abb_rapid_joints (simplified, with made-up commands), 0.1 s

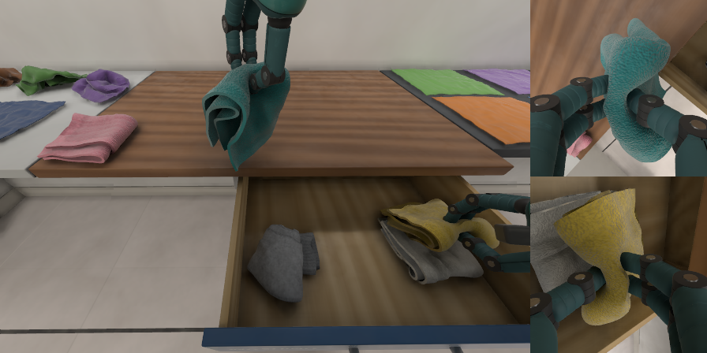R joints -6 56 -21 132 14 -62 50, 347 -316 770, 60 0 -80, 80 0 60, 9, tips 0 -17 145, 12 7 146, -12 9 147. L joints 102 31 -85 102 -108 92 -56, 464 20 955, 38 23 -90, -77 -45 -44, 7, tips 0 13 145, 12 -11 147, -12 -11 146. Torso joints 480. Base. Head 0 45. Camera 189 0 1037, 71 0 -71, 0 -100 0
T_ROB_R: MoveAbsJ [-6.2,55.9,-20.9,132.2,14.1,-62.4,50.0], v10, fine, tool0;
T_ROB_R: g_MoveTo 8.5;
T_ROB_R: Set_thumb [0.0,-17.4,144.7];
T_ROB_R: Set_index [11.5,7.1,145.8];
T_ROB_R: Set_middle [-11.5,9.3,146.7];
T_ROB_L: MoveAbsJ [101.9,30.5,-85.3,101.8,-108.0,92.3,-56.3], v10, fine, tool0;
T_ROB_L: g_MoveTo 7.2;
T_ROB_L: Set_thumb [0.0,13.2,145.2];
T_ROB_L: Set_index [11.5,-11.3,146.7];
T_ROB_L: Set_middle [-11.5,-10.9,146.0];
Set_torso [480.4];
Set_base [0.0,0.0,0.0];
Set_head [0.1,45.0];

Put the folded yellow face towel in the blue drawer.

T_ROB_R: MoveAbsJ [-6.1,56.1,-21.0,132.2,14.6,-62.7,49.9], v10, fine, tool0;
T_ROB_R: g_MoveTo 0.0;
T_ROB_R: Set_thumb [0.0,-6.1,140.5];
T_ROB_R: Set_index [11.5,-1.0,141.7];
T_ROB_R: Set_middle [-11.5,-0.9,142.1];
T_ROB_L: MoveAbsJ [101.9,30.5,-85.3,101.8,-108.0,92.3,-56.4], v10, fine, tool0;
T_ROB_L: g_MoveTo 0.0;
T_ROB_L: Set_thumb [0.0,0.4,139.8];
T_ROB_L: Set_index [11.5,0.1,142.0];
T_ROB_L: Set_middle [-11.5,-2.6,142.9];
Set_base [-0.2,0.0,0.0];
